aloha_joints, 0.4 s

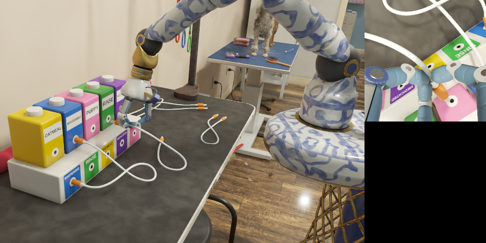R joints -16 49 -33 91 52 46 -48, 622 -18 148, 21 16 -97, 97 7 22, 2, tips 0 -3 132, 11 10 132, -8 4 131. Torso joints 584. Base. Camera 529 910 582, -6 -91 -40, -100 4 7
[-0.281, 0.847, -0.580, 1.593, 0.908, 0.801, -0.834, 0.01, 0.000, -0.003, 0.132, 0.011, 0.010, 0.132, -0.008, 0.004, 0.131, 0.584, 0.000, 0.000, 0.000]

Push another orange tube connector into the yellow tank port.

[-0.396, 0.931, -0.572, 1.429, 0.939, 0.827, -0.649, 0.00, 0.000, 0.007, 0.124, -0.004, -0.001, 0.120, 0.004, -0.002, 0.121, 0.584, 0.000, 0.000, 0.000]
